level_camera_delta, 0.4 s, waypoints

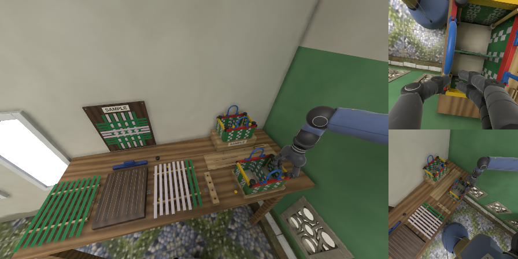R 488 647 406, 0 100 -1, -30 1 96, 14, tips 0 -17 175, 15 20 178, -15 19 178. Base. Camera 832, 0 64 77, 100 0 0

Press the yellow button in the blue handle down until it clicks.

R500494501501500500509t500490504i500500500m500500500 B500500500
